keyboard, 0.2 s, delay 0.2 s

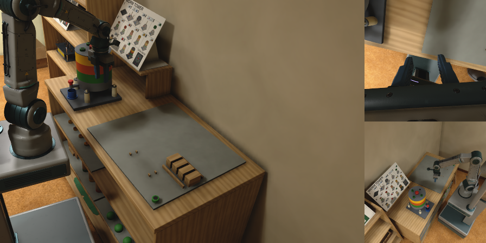R -284 689 1280, 0 100 1, 82 0 -57, 42. Camera 942, 6 57 82, 99 -11 0

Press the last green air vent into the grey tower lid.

> d24 f16 s39 e1
